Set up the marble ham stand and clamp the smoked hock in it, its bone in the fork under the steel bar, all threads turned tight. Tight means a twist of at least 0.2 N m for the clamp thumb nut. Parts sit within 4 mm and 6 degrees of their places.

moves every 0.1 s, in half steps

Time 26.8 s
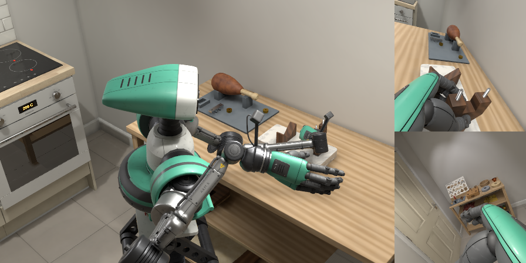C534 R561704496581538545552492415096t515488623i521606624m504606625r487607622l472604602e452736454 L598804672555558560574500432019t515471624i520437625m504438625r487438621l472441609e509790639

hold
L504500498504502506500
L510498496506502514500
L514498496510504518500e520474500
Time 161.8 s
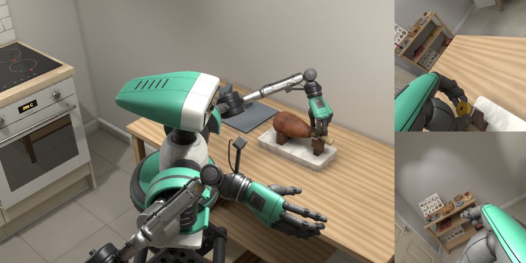C534 R547704461590538522527491404096t515488623i521606624m504606625r487607622l472604602e430736449 L595798668500600499478501598019t516470624i524437625m506436624r490459557l479459552e514769679

L500500498502532500500t500499500i500499500m500499500r500501501
Lt500500499i500498500
Lt500500499i500498500m500498500r500500501
L498500500500468502500t500501500i500498500m500497500
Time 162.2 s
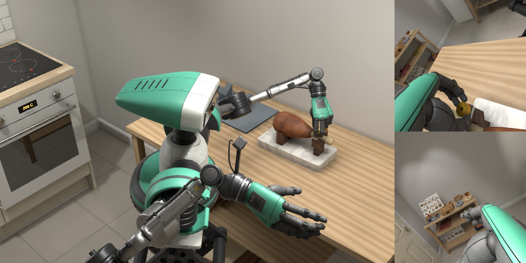C534 R546704461590538522527492404096t515488623i521606624m504606625r487607622l472604602e430736449 L595798668500600500492500600023t516473624i524435625m506435625r490460559l478460553e518768677

L500498500500426502500t500503500i500496500m500496500
L498494502502404500500i500497500m500498500
L498494502500400498500
L500496500500400498500i500499500r500500502l500500502
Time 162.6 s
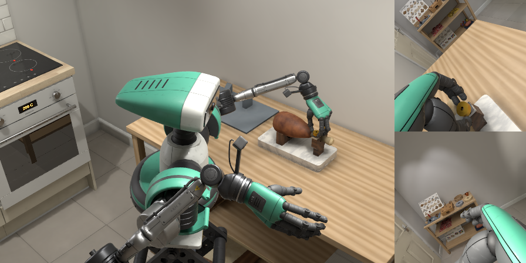C534 R546704461590538522527492404096t515488623i521606624m504606625r487607622l472604602e430736449 L595798668499600500434499575029t515475624i524432625m506432625r491460559l479460553e501769686

L502496498500400498500m500499500r500500504l500500503e430462531
L502498496500400498500t500500501m500499501r500501503l500500503
L502498496500400498500r500500502l500500503
L500498498498400498500r500500502e498482504
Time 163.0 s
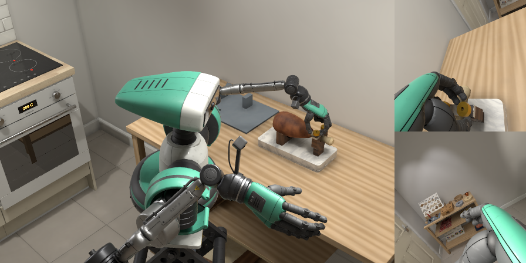C534 R546704461590538522527492404096t515488623i521606624m504606625r487607622l472604602e430736449 L595797668499600501400499510030t515476624i524431625m506431625r491460562l478460557e490760691

L500500500498400500500l500500502
L500502502500400500500r500500502
L500502502500398500500r499500502l501501502
L502504500500398500500
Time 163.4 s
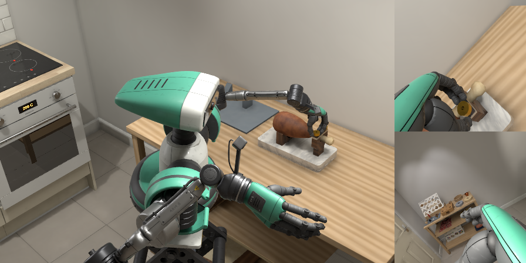C534 R546704461590538522527492404096t515488623i521606624m504606625r487607622l472604602e430736449 L595798668500600499421500439030t515475625i524431625m506431626r490460565l478460559e498767687

L502504498500402500500
L500502496500434502500
L498500496502474502500
hold
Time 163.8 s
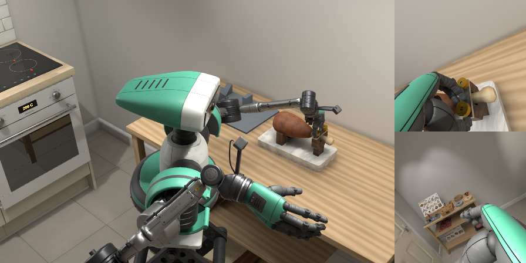C534 R547704460590538522527492404096t515488623i521606624m504606625r487607622l472604602e430736449 L595798667501600500458500409030t515475625i524431625m506431626r490460566l479461560e510775679

L498500500500500502500
hold
Lt500498500i500501500m500502500
Lt500494500i500505500m500505500
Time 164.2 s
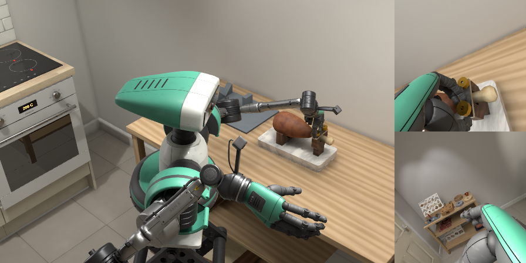C534 R546704461590538522527492404096t515488623i521606624m504606625r487607622l472604602e430736449 L595798668500600500458500409029t515475625i524431625m506431626r490460566l479461560e510775679

L502500500500498500500m500505500
Li500505500m500504500
Lt500490497i499504499m500504498l500500499
L500500500500510500500t502479492i498508497m500509495r500500497l500500497
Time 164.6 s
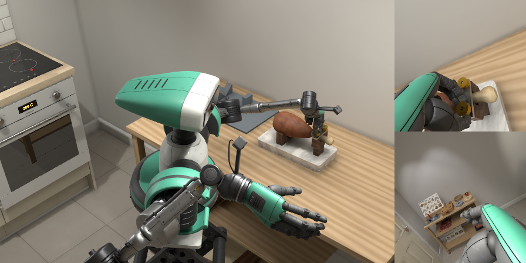C534 R546704461590538522527492404096t515488623i521606624m504606625r487607622l472604602e430736449 L595798668500600500459500409021t515472625i524435626m506435626r490460566l479461560e510775679

L500498500500528500500t502475491i498510496m500511495l501500497
L500498502500560500500t502479493i498509497m500510496r500500497
L498500502500590500500t502477492i498512497m500512496r500500497l501499497
L498500500500606500500
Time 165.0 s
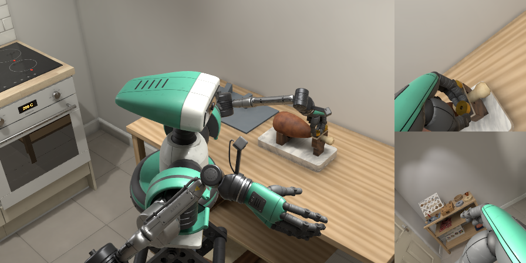C534 R547704460590538522527492404096t515488623i521606624m504606625r487607622l472604602e430736449 L595798668500600500425500433018t516469624i523436625m506436625r490460562l479461556e500769686

L498498500498610502500t501477492i499511497m500511496r500500497l500500498
L502498498498606500500t501479493i499510497m500510496r500499497l500500498e450432527
L504498496500600498500t500482494i499509497m500509496l500500498e474460512
L502498500500596498500t500485495i499507498m500508497r500499498l500499498
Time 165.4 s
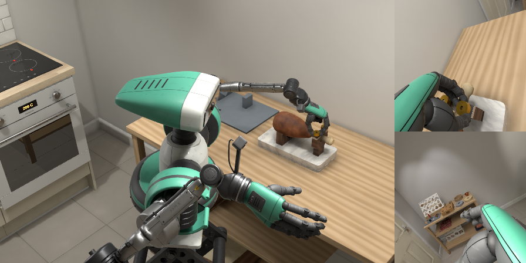C534 R546704461590538522527491404096t515488623i521606624m504606625r487607622l472604602e430736449 L595798668499600501400499506018t516469624i524436625m506436625r490460558l479460553e489755692

L500498504498594500500t500486496m500507497r500499498l500499498
L500498504498596500500t500487496i499506498
L502500500500604500500t500487496m500506497r500499499l500499499
L502500498500610500500m500506498r500498499
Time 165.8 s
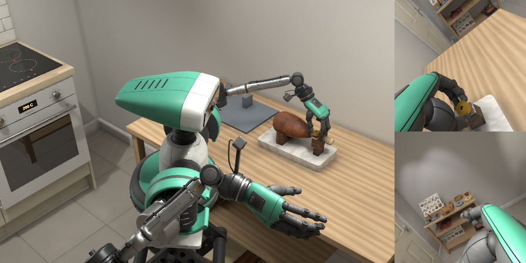C534 R546704461590538522527492404096t515488623i521606624m504606625r487607622l472604602e430736449 L595798668500600500430500572019t516470624i524436625m506436625r490459557l478459551e499765688

L500500496500612500500
L500500496502598500500t500490498i499504499m500504499r500499500
L500498496502558500500t500498500i500501500m500501500r500501500
L498498498502520502500t500501500i500499500m500499500
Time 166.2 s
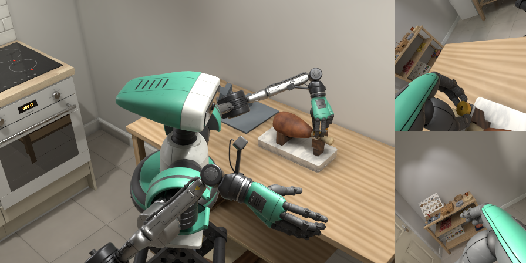C534 R547704461590538522527492404096t515488623i521606624m504606625r487607622l472604602e430736449 L596798667501600499490501599020t516471625i524436625m506436625r490458556l478458551e517768678

L496500502502504502500t500501500i500498500r500501500
L496500502500490500500t500501500i500498500m500498500e488496510
L498498502500454500500t500502499i500497500m500497499
L498496502500420500500t500502499m500497499
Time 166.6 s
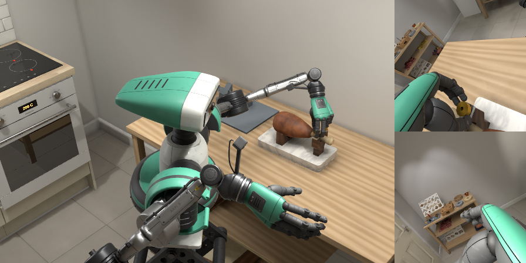C534 R547704460590538522527492404096t515488623i521606624m504606625r487607622l472604602e430736449 L595798668500600500484500599024t515473625i524434625m506434625r490459556l478458551e513767680

L498496500500406500500t500503500m500498500r500500501l500501501
L498496500500404500500i500499500r500502503
L500496500500404498500r500501506l501502505e419426543
L502496498500406498500m500499500l500500504
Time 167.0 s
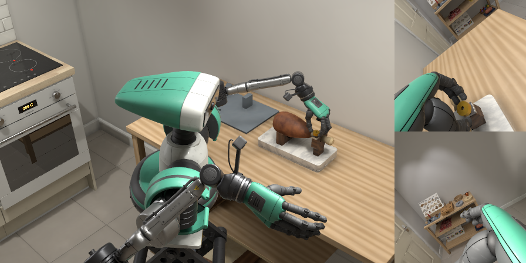C534 R546704461590538522527491404096t515488623i521606624m504606625r487607622l472604602e430736449 L595797668499600501418499558030t515476624i524431625m506431625r490460559l478460553e494759691

L502498494500412498500i499499500r500500503l501501503
L502498494500414498500r500500502l500500502e486420506
L502502496498412500500r500500502e500506498
L502502500498406498500r500500502l500500502e516580494
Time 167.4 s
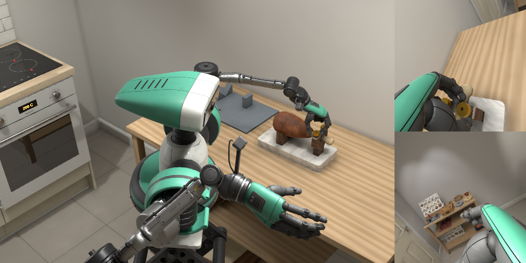C534 R546704460590538522527492404096t515488623i521606624m504606625r487607622l472604602e430736449 L595798667499600500400499495031t515476625i523431625m506430625r490460563l478460557e490745693

L502504502500404498500r500500502
L500502502500410498500r500500502l500500502
L500500498500444500500
L500498498502478502500l501501501
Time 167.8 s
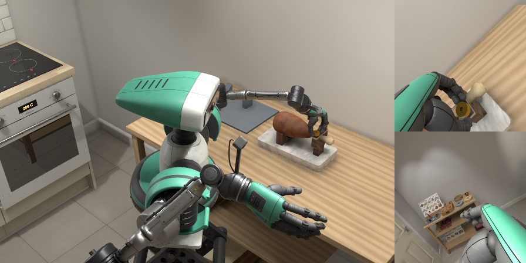C534 R547704461590538522527492404096t515488623i521606624m504606625r487607622l472604602e430736449 L595798667501600499420500440031t515476625i523430625m506430625r490460566l478460559e497764689

hold
hold
hold
hold
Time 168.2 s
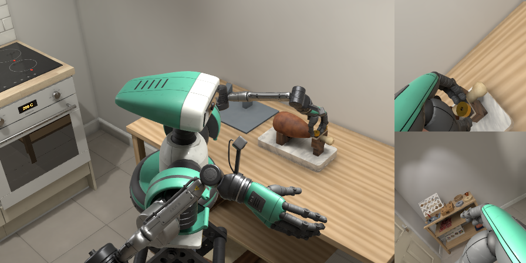C534 R546704461590538522527492404096t515488623i521606624m504606625r487607622l472604602e430736449 L595798668500600500421500439031t515476625i523430625m506430625r490460566l479461559e499765688

Lt500494500i500504500m500505500
L500502500500498500500
Lt500495500i500504500m500505500
L498500500500500500500t499500500i500504500m500501500
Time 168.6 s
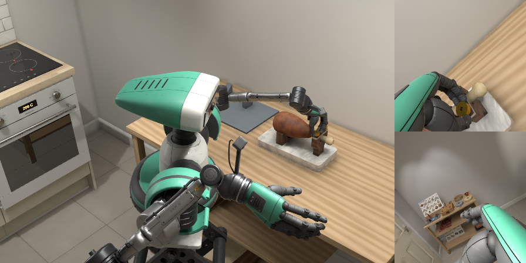C534 R546704460590538522527492404096t515488623i521606624m504606625r487607622l472604602e430736449 L595798667500600500422500438022t515472625i523435625m506434625r490460566l479461559e499765688

L498500500500514500500t501486496i500505499m500506498r500500499l500499499
L500500502500534500500t502474490i499510496m499512494r500500497l500500497
L500500502500566502500t502473489i498511496m499513494
L498500500500592502500t501478492i498509497m500510496r500500497l501500497
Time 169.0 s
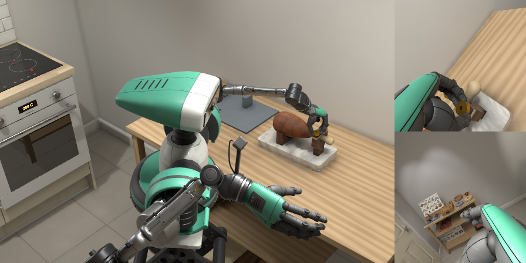C534 R546704460590538522527492404096t515488623i521606624m504606625r487607622l472604602e430736449 L594798668499600501405499470018t516469624i523436625m505436624r491460563l479461557e493758691

L500498498498596500500t501477492i498510497m500511496r500500497
L504496498498590498500t501475490i499512496m500513495l501499498
L504496502498586498500t501474490r500500497l500500498
L502498504498586500500t501476491m500512495l500500498e518598492
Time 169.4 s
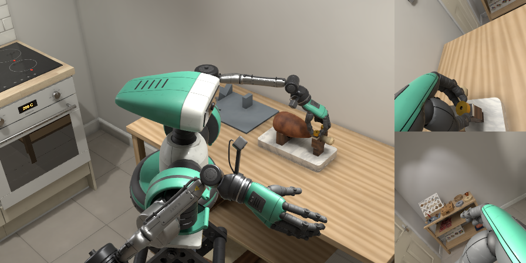C534 R546704461590538522527492404096t515488623i521606624m504606625r487607622l472604602e430736449 L594798668499600500404499528018t516469624i524436625m506435625r491460560l479460554e490746693

L500498504500590500500t501477491i498510497r499500497l500500498
L500500500500598500500t501478492m500511496r499499498l500499498
L500500498500606500500t500479493i498509498
L500500496500610500500t500480493m500510496r500499499l500499499
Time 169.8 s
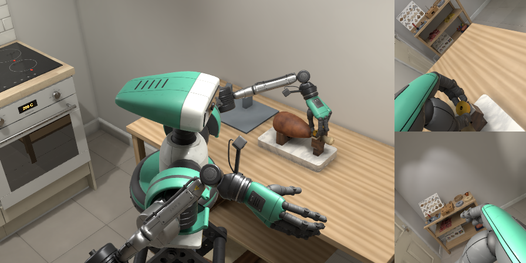C534 R546703461590538522527491404096t515488623i521606624m504606625r487607622l472604602e430736449 L595798668501600500456501590018t516469624i523436625m506435625r490459558l479460552e504766686

L500500496500598502500t500486495i499506498m500507497
L500498496502560502500t500496499i500502499m500502499
L500498498502522502500t500501500i500499500m500499500r500501501l500501501
L496498500502506500500i500498500m500499500
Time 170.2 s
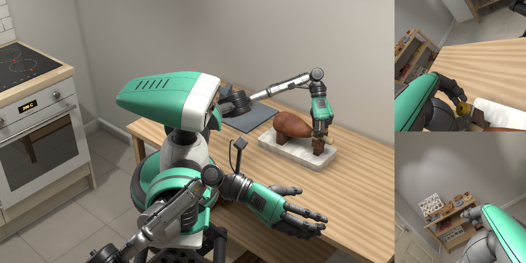C534 R547704461590538522527492404096t515488623i521606624m504606625r487607622l472604602e430736449 L595798667500600500492500600022t516471624i524435625m506434625r490460558l478460552e518767678

L496498502502494500500t500501500i500498500m500498500
L498498502500456502500t500501500i500497500m500498500
L500498502500422500500t500502500m500497500
L500496502500408500500i500499500m500499500e407482551
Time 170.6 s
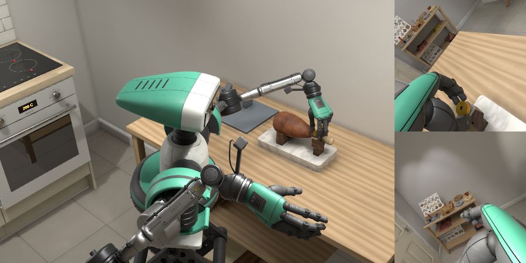C534 R547704461590538522527492404096t515488623i521606624m504606625r487607622l472604602e430736449 L595798668500600501455499589026t516473624i524432625m506431625r490460558l478460553e509768683

L498494500500404500500t500503500r500500501l501500501
L500496500500404498500i500499500r500500503l501501504
L502496498500406498500m500499500
L502496494500410498500t499501500m500499500r500500502l500500503
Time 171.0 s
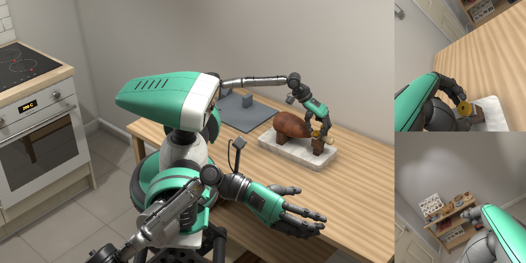C534 R546704461590538522527492404096t515488623i521606624m504606625r487607622l472604602e430736449 L594797668499600500411499545029t516475624i524431625m506431625r490460561l479461556e492754692

L502500494500414498500r500500502l500500503e480406506
L500502496498416498500r500500502
L500502500498412498500r500500502e512564496
L500504502500406500500r500500502l500500501
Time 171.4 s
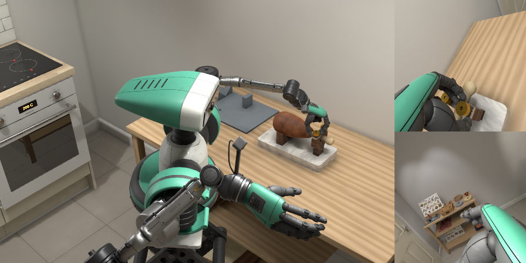C534 R546704460590538522527492404096t515488623i521606624m504606625r487607622l472604602e430736449 L594798668499600500403499474030t515476624i524431625m506430625r490460564l479461559e490748693

L504502502500406498500r500500502l500500501
L502500498500436498500
Lr500499501
Lr500499501
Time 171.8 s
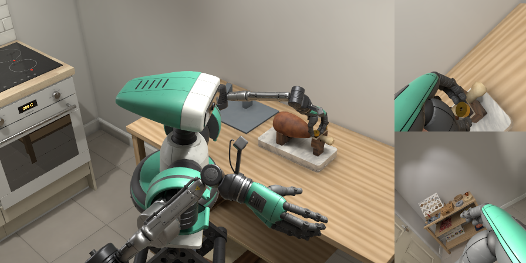C534 R547704460590538522527492404096t515488623i521606624m504606625r487607622l472604602e430736449 L595798667501600500420501440030t515476624i524431625m506430625r490460565l478461559e497764688

L498498500500500502500
hold
hold
hold
L500500500
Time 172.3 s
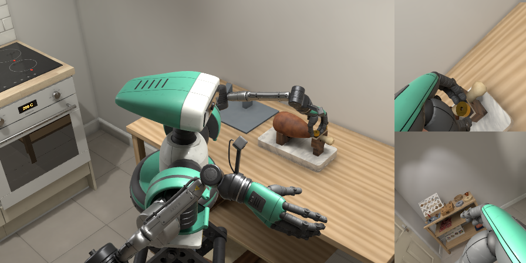C534 R547704461590538522527492404096t515488623i521606624m504606625r487607622l472604602e430736449 L595798668500600500420500440030t515476624i524431625m506430625r490460566l478461559e498765688

L500500500500498500500t500496500i500503500m500504500
hold
L500500502500498500500t500496500i500503500m500505500
L500500502500498500500t500496500i500503500m501500500
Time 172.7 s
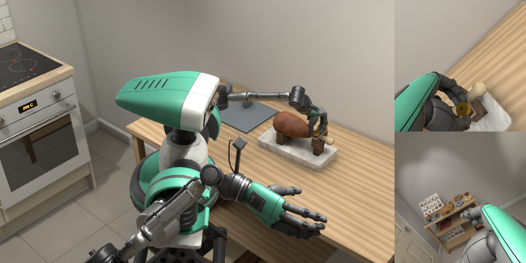C534 R546704461590538522527492404096t515488623i521606624m504606625r487607622l472604602e430736449 L595798668500600500421500439023t515472624i524434625m506434625r490460566l478461559e498765688

L500500500500504500500t500501500i500501500m501500500
L500500500500520500500t501488497i499504499m500506498r500500499l500500499
L500500500500542500500t502475491i498510497m499513495r500500497l501500497e470450520
L498500502500574502500t504467486i498515495m499517493
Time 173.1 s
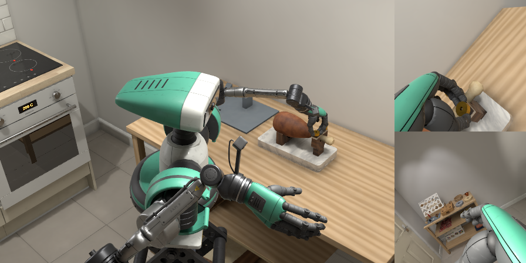C534 R546704460590538522527492404096t515488623i521606624m504606625r487607622l472604602e430736449 L595798668499600500409499459019t516469624i523436625m506435625r490460564l479461557e495760690

L498500500500594502500t503467485i498515494m499517492r500500497l501499497
L502498498500592498500i498516494r500500497l501499497
L504498500498584498500t500471488i498515495m499516493
L502496504498582500500t499473489i499513496m499515494r500500497l500500498
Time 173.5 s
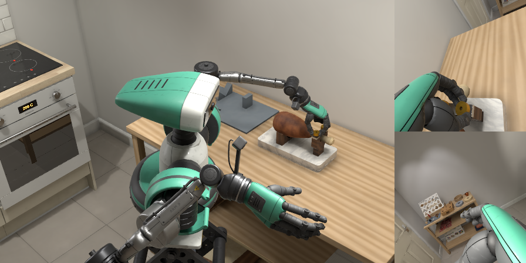C534 R546704461590538522527492404096t515488623i521606624m504606625r487607622l472604602e430736449 L594798668499600500401499517017t518468624i523437624m506436625r491460561l480460554e490743693

L502498504500586500500t499475490i499512496m500514494l500500498
L500500502500592500500t498478492i499510497m500512495r500499497l500500498
L500502500498598500500t497481493i498508498m500511496l500499498
L500502498498604500500t497483494i498507498m500510496r499499498
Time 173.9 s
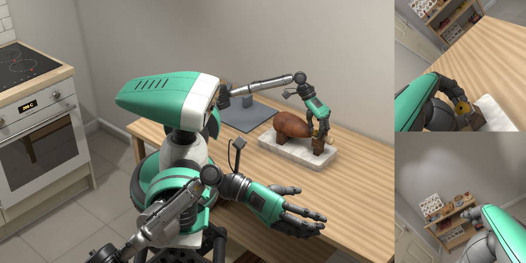C534 R546704461590538522527492404096t515488623i521606624m504606625r487607622l472604602e430736449 L595798669500600500434500575018t517469624i524437625m506435625r491459558l479460552e499765688

L500502496500608502500t497484495i498507498m500510497
L500500496502592502500t498490497i499504499m500506498
L502500496500552502500t500498500i500501500m500501500r501500500
L500500500500518502500t501500500i501499500m500499500r501500501
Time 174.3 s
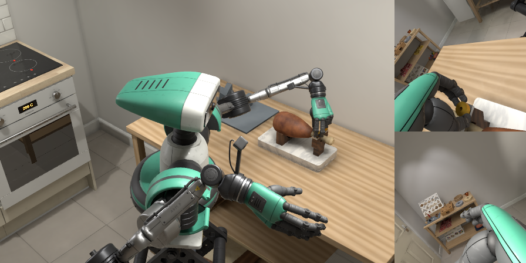C534 R547704460590538522527492404096t515488623i521606624m504606625r487607622l472604602e430736449 L595798668500600499491501600019t516470624i524436625m506435625r490459557l479459551e517767678

Lt501501500i500499500m500498500
L498500502502486500500i500498500m500498500
L500498502502448500500t500502500i500497500m500498500
L500496500500416500500t500503500i500496500m500497500e415494549
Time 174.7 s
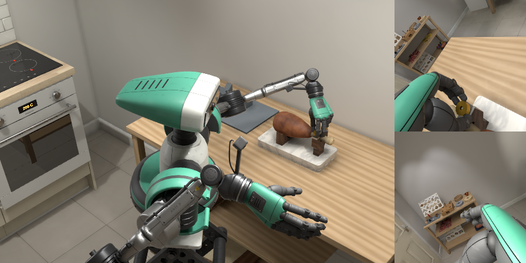C534 R547704460590538522527492404096t515488623i521606624m504606625r487607622l472604602e430736449 L595798668500600501467499595025t517472624i524433625m506432626r491459558l479459551e513768681

L498494500500404500500
L498494500500404500500t500502500i500499500m500500499r500500501l500501501
L500496500500404498500t499502500r499501504l500501504
L502498496500406498500m501500500l500501503e434384533
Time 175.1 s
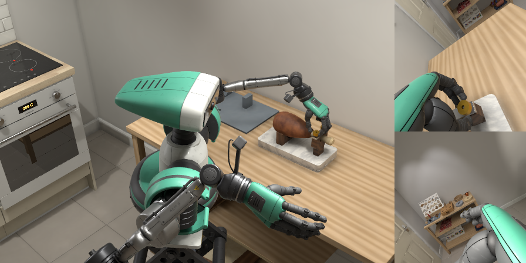C534 R546704461590538522527492404096t515488623i521606624m504606625r487607622l472604602e430736449 L594798669499600501413499549029t517475624i524431625m506431625r490460560l479460554e494759691

L502498492498412498500t499501500r499501504
L502500496498414498500i500499500r500500504l500500502
L500502498500412498500t499500500
L500502500500406498500r500500502e516582494
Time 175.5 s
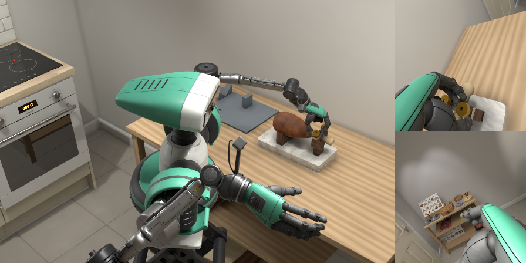C534 R546704460590538522527492404096t515488623i521606624m504606625r487607622l472604602e430736449 L594798668499600500401499485030t516476624i524431625m507431625r490460565l478460556e490745693

L500502504500402498500r500500502l500500502
L502500502500408498500
L502500498500442500500
Ll501500501
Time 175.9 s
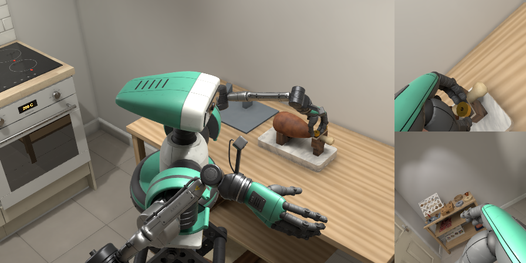C534 R547704461590538522527492404096t515488623i521606624m504606625r487607622l472604602e430736449 L595798668501600499422500437030t515476624i524430625m507431625r490460566l478460558e498765688

L498500498502496502500l501500501
L498500500
Ll500500501
hold
hold
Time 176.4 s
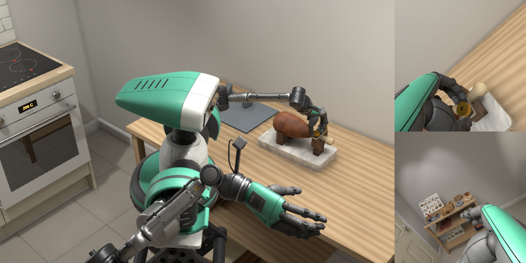C534 R546704461590538522527492404096t515488623i521606624m504606625r487607622l472604602e430736449 L595798668500600500423500436030t515476624i524430625m507431625r490460566l479461559e499766688

L500500500500494500500t500496500i500504500m500505500
L500498500500486500500
L500498500500486500500t500496500i500504500m500505500
Lt500496500i500504500m500501500
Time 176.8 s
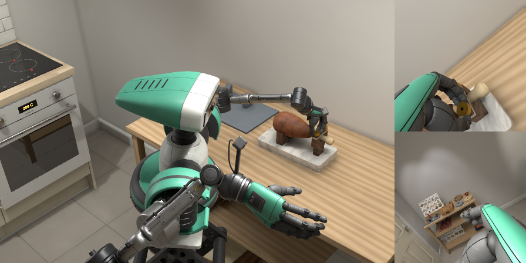C534 R546704461590538522527492404096t515488623i521606624m504606625r487607622l472604602e430736449 L595798668500600500427500432024t515473624i524434625m507434626r490460566l479461559e501768687

L500500500500512500500t501486496i499505499m499507497r500500498l500500499
L498500500500534500500t502475491i498510496m499513494r500500497l500500497
L498502502500566502500t502475490i498510496r500500497l501500497e452432531
L500500502500592502500t501474490i498513496m500515494r500500497
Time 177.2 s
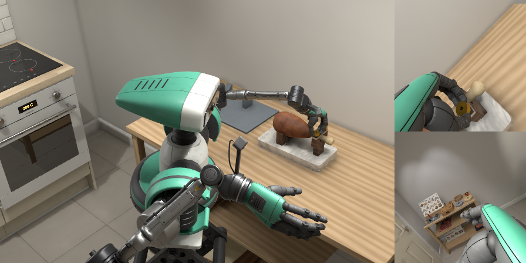C534 R547704460590538522527492404096t515488623i521606624m504606625r487607622l472604602e430736449 L595798668499600500412500452018t517469624i524436624m506436625r490460564l479460557e495761690

L500498498498598500500t501472489i498514496m500516494r500500497l501499498
L502498498498592500500t501470487i498515495m499517493r500500497l500500498
L504498500500586498500t500473489i498513496m499516494r500500497l500500498
L502498502500582498500t500476491i498510497m500513495r500500497l500500498
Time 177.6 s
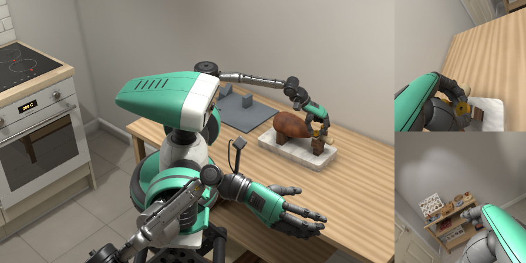C534 R546704461590538522527492404096t515488623i521606624m504606625r487607622l472604602e430736449 L594798668499600501402499520017t517469624i524438624m505436625r490460560l479460554e490743693

L502498504498584500500t499480493i498508498m501511496l500499498e528604488
L500500504498594502500t498482494i498507498m500510496r500499498l500499498
L500502500500604500500t498485495i499506498m500509496l500499498
L500502498500610500500t497487496i499505498m500508497r500499499
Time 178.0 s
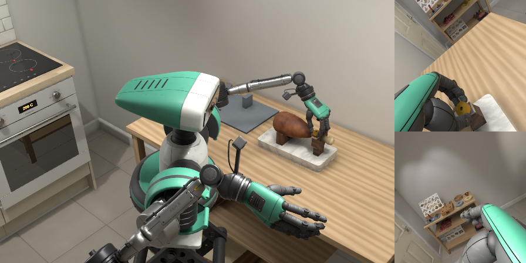C534 R546704461590538522527492404096t515488623i521606624m504606625r487607622l472604602e430736449 L595798668500600500437500578018t517470624i524437625m506436625r490459558l478459552e500764688

L500502496500608502500t498489497i499504499m500506498
L500500496500576502500t499495499i499502500m500503499
L500500498502532502500t501500500i500499500m499500500l500500501
L498500500502508502500t501500500i500499500m500499500
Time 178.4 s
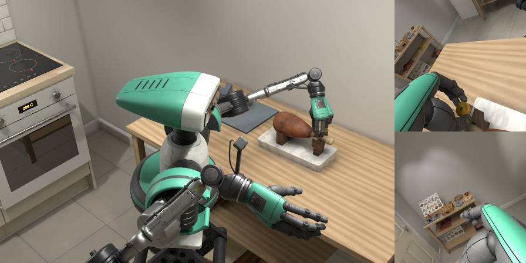C534 R547704460590538522527492404096t515488623i521606624m504606625r487607622l472604602e431736449 L595798668500600499486501599020t516471624i524436625m506435625r490459557l478459551e516767679

L498500502500500500500t500501500i500498500m500498500
L500498502500468500500t500502500i500498500m500498500
L500496502500428500500t500503500i500496500m500496500
L500496502500406500500
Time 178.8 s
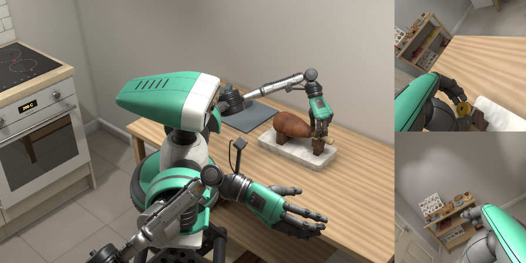C534 R547704460590538522527492404096t515488623i521606624m504606625r487607622l472604602e430736449 L595798668500600500463500593026t517473624i524433625m506432626r490459557l478459552e509768683

L498494500500402500500t499502500m500498500r500501503l501501502e407454549
L500494498500402500500r500502503l501501504
L502496498500402498500t499501500r500501505l500500503
L502500494500408496500r500500504l500500503
